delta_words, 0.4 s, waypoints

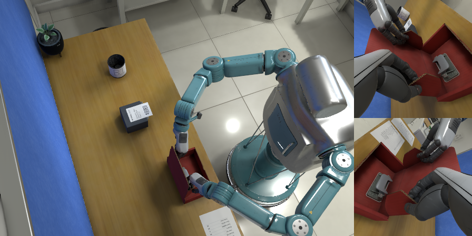R 83 1422 507, -24 97 -3, 13 0 -99, 2, tips 15 40 122, 21 56 123, 4 58 124. L 150 1422 342, -20 97 -15, 60 -1 -80, 1, tips 15 -40 122, 21 -54 123, 5 -58 124. Base. Camera 1600, 5 90 42, 100 -6 0

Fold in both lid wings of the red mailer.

R right 3 down 1 tipnear 1 ccw 1 tipleft 1 close 2t501507498i500497499m500499500 L right 2 down 1 away 2 tipleft 1 close 1t501492497i500504499m500502500
